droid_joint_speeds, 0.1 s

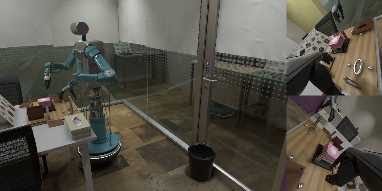R joints 26 41 -36 117 56 -67 -26, 415 -144 929, 14 -2 -99, 36 93 4, 17, tips 15 24 125, 15 69 125, 6 44 74. L joints -26 57 2 137 49 -54 -2, 298 265 914, 0 0 -100, -78 63 0, 96, tips 16 19 119, 21 -113 120, 4 -113 122. Torso joints 378. Base. Camera 530 2005 1517, -45 -82 -34, -87 49 -2

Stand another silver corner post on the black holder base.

[-0.33, 0.49, 0.52, 0.09, 0.25, 0.11, 0.54, 0.82, 0.000, 0.000, 0.000, 0.000, 0.000, 0.000, 0.000, 0.000, 0.000, -0.16, -0.02, 0.06, 0.02, -0.05, 0.08, -0.03, 0.00, 0.000, 0.000, 0.000, 0.000, 0.000, 0.000, 0.000, 0.000, 0.000, 0.000, 0.000, 0.000, 0.00]
